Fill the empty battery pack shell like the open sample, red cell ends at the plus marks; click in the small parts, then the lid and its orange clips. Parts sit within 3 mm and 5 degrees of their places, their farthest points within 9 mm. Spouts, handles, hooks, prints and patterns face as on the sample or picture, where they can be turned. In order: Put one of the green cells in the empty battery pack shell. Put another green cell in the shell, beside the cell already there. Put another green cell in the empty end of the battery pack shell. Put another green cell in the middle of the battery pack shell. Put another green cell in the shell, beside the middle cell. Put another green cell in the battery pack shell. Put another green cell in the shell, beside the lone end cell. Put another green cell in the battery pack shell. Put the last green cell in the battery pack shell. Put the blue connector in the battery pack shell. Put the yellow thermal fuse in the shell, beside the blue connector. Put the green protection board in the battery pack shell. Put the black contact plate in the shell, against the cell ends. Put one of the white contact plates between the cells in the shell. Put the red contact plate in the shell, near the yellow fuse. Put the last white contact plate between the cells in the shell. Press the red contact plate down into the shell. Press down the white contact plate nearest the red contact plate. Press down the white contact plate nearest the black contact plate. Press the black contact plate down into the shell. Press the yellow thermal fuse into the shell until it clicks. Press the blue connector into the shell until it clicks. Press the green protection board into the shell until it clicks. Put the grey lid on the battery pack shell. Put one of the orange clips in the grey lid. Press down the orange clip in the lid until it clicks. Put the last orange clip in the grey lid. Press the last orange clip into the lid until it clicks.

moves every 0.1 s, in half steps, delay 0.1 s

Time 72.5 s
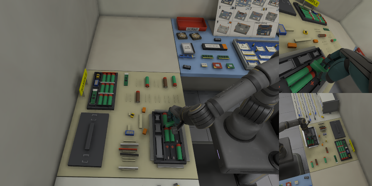C549 R542675357500600500451500587014t513525605i521551606m505551605e622599371

R500498411498384501500
R501498413498386501500
R501500420498392501500
R500504429498404501500e507502527
R500514449498430501500
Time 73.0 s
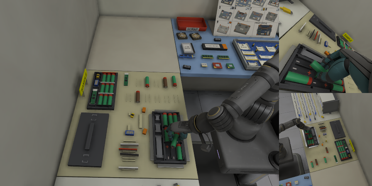C549 R542675341500600500405500532014t513525605i521551606m505551605e627599378

R498526469500458500500
R500534487500480500500
R499536496
R500532500
R498526501
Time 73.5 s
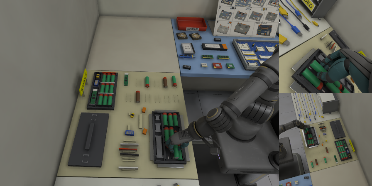C549 R543680334500600500400500500014t513525605i521551606m505551605e626599378

hold
R501510502
hold
hold
hold
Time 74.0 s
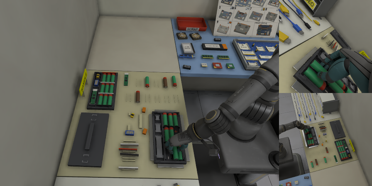C549 R542682334500600500400500500013t513526604i521551606m506552605e626599377

R499502503
R499498503500502500500
R497498505498504501500
R497498505496506499500
R497504505
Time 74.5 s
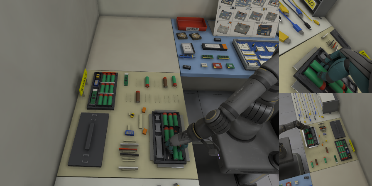C549 R542682334500600499400500500013t513526604i521551606m506552605e626599377

R497508503
hold
hold
hold
hold
